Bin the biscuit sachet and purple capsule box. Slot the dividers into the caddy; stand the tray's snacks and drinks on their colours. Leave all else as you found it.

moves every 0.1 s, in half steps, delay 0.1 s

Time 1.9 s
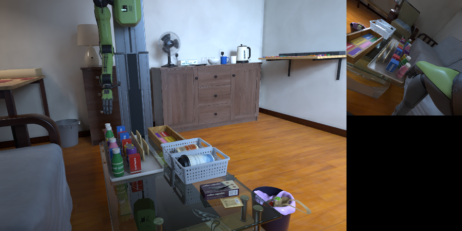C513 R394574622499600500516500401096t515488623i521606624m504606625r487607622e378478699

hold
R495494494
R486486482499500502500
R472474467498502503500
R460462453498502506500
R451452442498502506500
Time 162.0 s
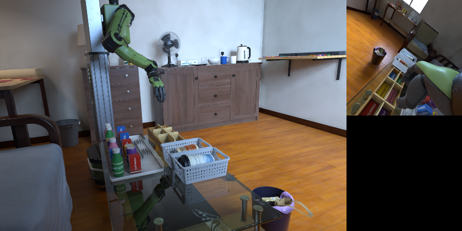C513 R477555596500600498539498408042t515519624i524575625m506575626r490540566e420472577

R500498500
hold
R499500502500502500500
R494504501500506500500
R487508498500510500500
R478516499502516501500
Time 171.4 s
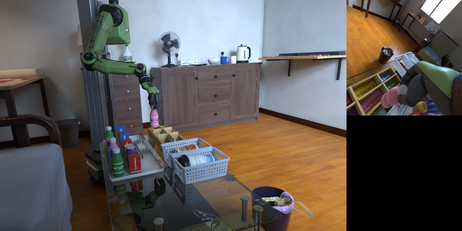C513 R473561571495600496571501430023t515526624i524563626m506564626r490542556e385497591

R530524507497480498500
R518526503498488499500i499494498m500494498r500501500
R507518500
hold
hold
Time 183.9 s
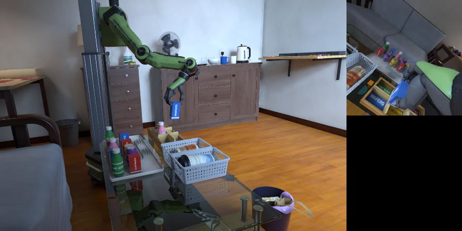C513 R500558563499600501407500463042t515517624i524574625m507574625r489543556e458493600

R502548501e502542501
R500542500e500542500
R500538500e498542499
R500528500e497542498
R500512500e497524498
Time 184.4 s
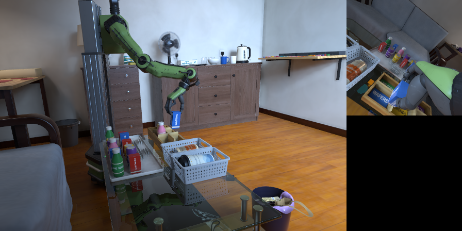C513 R500570564499600501407500463042t515517624i524574625m507574625r489543556e458505600

hold
hold
hold
hold
R498506503495502496500
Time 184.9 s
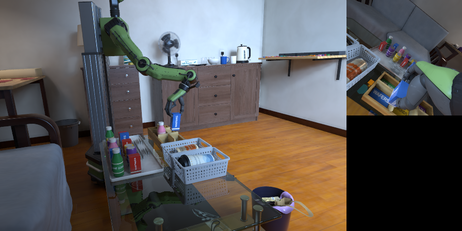C513 R500571563499600501407499463042t515517624i524574625m507574625r489543556e458506599

R492514507490502493500
R489520509487504491500
R487526511487504488500
R491544506494502491500
R494560501501502496500
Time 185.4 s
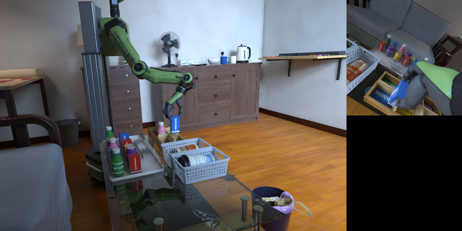C513 R497578565507599492406504465042t515517624i524574625m507574625r489543556e451512601

R497562498504502495500
R498556496504500495500
R497542498
R497526500502500497500
R500512500
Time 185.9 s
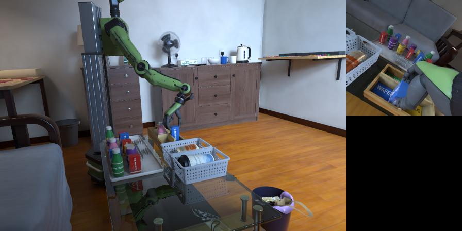C513 R497591564510599494406508466042t515517624i524574625m507574625r489543556e455510603

hold
hold
R500504500t500508499i500495499m500495498
Rt500503500i500498500m500498500
R499502502t500499500i500501500m500501500
R499498502t500498500i500502500m500502500
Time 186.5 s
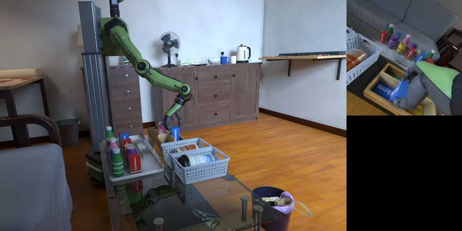C513 R497591564511599494406508466043t515516624i524574625m507575625r489543556e456510603

R500488500500500503500t500497500i500503500m500503500
R500474500499502504500t500496500i500504500m500504500
R496456499495500504500t500495500i500507500m500507500r500498504
R487448498492498504500t500497500r501497506
R469454495487494501500r501497507
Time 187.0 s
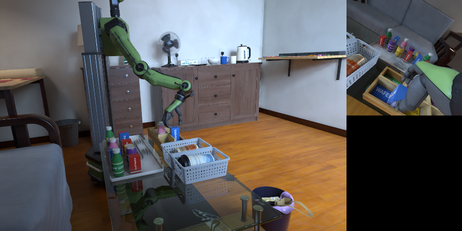C513 R496583564508599491406504466057t514511624i524582625m507582625r490541559e450512602

R448466494481490496500r500499506
R421482497479486492500r500500504
R402492498479484492500
R394498499481484491500r500500501
R394502502484486491500
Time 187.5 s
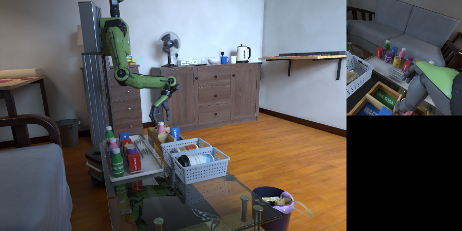C513 R474578563516595475412503453058t514510624i524583625m507583625r490540565e418520594

R400510504489486492500
R410514504493488492500
R436522503496492495500
R466524500501496498500
R488516499
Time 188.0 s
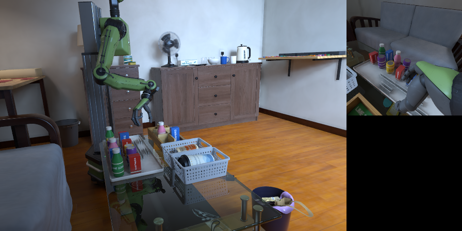C513 R455582563525592471417505445058t514510624i524583625m507583625r490540566e395516590

hold
R500502503
hold
R500500500
hold
B500500495
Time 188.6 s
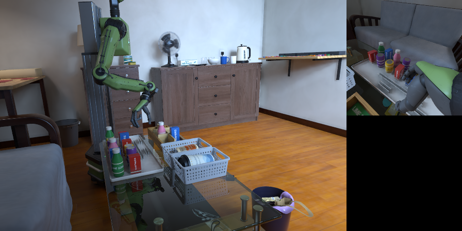C513 R454583564524593471417505445058t514510624i524583625m507583625r490540566e395516591

B500500481
B500500463
R498500499 B500500449
B500500444
B500500447
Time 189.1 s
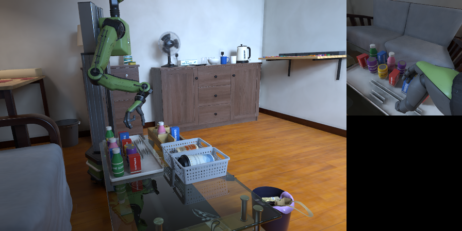C513 R440583557521593469411505455058t514510624i524583625m507583625r490540566e382516591

R499500502 B500500459
B500500478
R502500501
R504498501
hold
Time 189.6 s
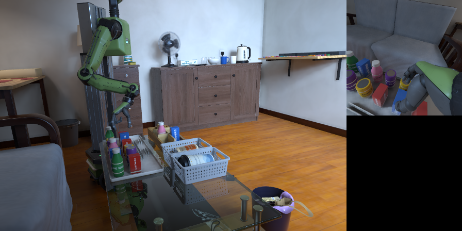C513 R427583552518593467407505465058t514510624i524583625m507583625r490540566e375516592

hold
hold
R502512501503500502500
R504526501506500505500
R504534501508500503500
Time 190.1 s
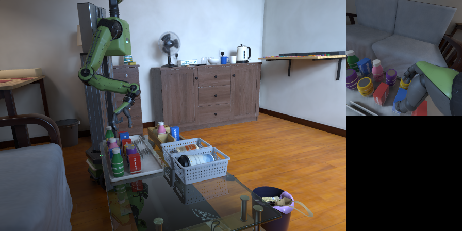C513 R428585553516593468407504465058t514510624i524583625m507583625r490540566e377517593

R502536501506500502500
R500530500504502501500
R500524500503502500500
R500514500
hold
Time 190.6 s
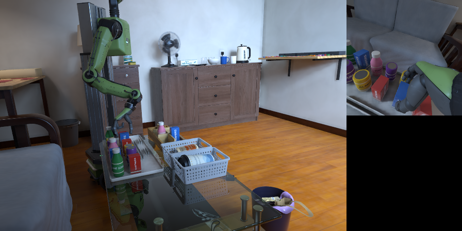C513 R428593553515595473406505466058t514510624i524583625m507583625r490540566e380519595

hold
Rt501505500i500496500m500496500
Ri500495500m500495500
Rt500505500i500495500m500495500
Rt500504500i500495500m500495500
Rt500504500i500495500m500495500
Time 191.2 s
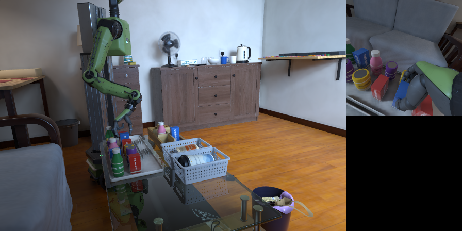C513 R428593553515595473406505466049t515515624i524579625m507579625r490540566e380519595

Rt500504500i500495500m500495500
Rt500501500i500499500m500499500
Rt500506499i499499499m500499499r500500499
Rt501511499i499497500m500497499r500500497
Rt501512498i499495499m499495498
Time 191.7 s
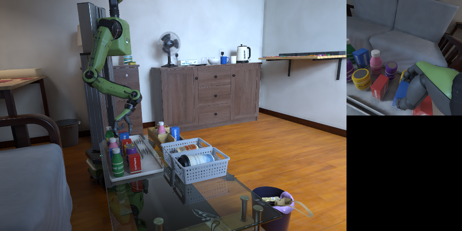C513 R428593553515595473406505466043t515517624i523576625m507576625r490540565e380519595

R500498500i500493500m499494499r500500497
R502488501t500511499i500493499m500493499r500500497
R502476504497498500500
R499460504496498502500r500501497
R500450503493498502500
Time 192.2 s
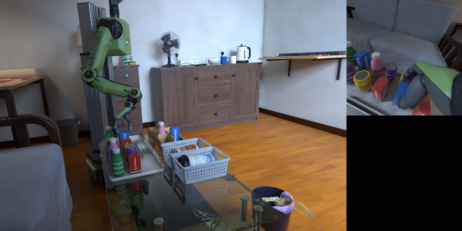C513 R428589553515595472406504465042t515518625i524574625m507574625r490540560e379519594

R503454500t501512498r500501497
R500468497495500504500
R498482499
Rr500501499
hold
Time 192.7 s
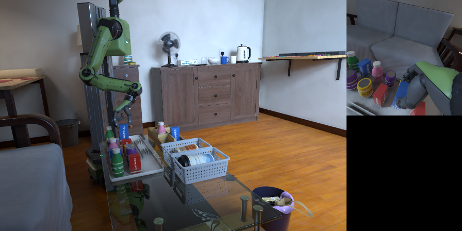C513 R428580553513594468407501464042t515518624i524574625m507575625r490542557e377516591

hold
R501496498
R501482498e501482498
R500466500e500466500
R499456502e500458500
R499460502e500458500
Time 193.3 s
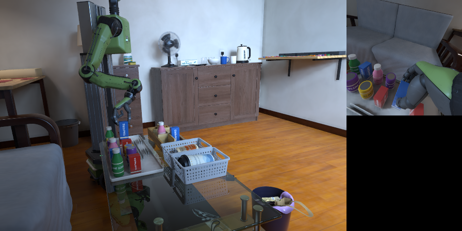C513 R428574553513594468407501464042t515518624i524574625m507575625r490542557e377510591

R500472500e502468501
hold
hold
R500500500
hold
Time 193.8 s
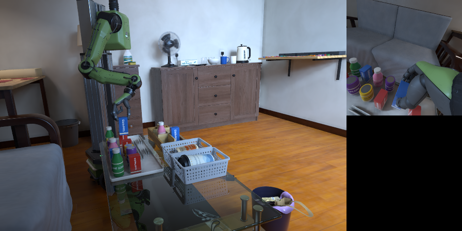C513 R428571553513594468407501464042t515518624i524574625m507575625r490542556e377507591

hold
R510496493499502502500
R521492481500504503500
R538484468499508504500
R550476455499512504500
R561470443499514504500
